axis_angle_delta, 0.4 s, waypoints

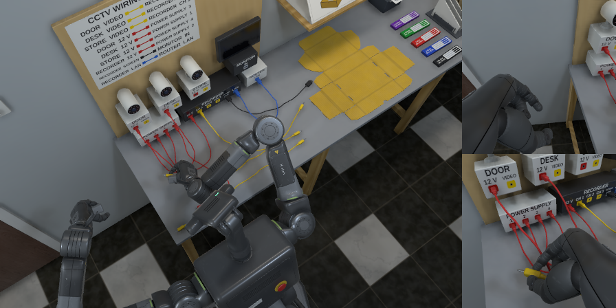R 517 36 900, 45 50 -74, 76 -65 2, 1, tips 17 35 123, 16 57 125, 6 45 63, -10 43 56, -22 42 51. L 465 297 1055, 11 -46 -88, -97 -24 0, 17, tips 15 -25 124, 15 -70 125, 6 -43 74, -10 -40 66, -21 -39 59. Base. Camera -123 151 2246, 39 -23 -89, -56 -83 -3

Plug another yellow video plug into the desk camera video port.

right position: 0.2 -5.5 2.5; rotation: 0.04 -0.03 -1.00 17.0; gripper: 0.0; thumb: 0.1 1.7 -0.6; index: 0.3 -1.7 -0.7; middle: 0.0 0.0 0.0; ring: 0.0 0.0 0.0; little: 0.0 0.0 0.0
left position: 0.0 0.0 0.0; gripper: 1.6; thumb: 0.0 0.0 0.0; index: 0.0 0.0 0.0; middle: 0.0 0.0 0.0; ring: 0.0 0.0 0.0; little: 0.0 0.0 0.0
base: 0.0 0.0 0.0
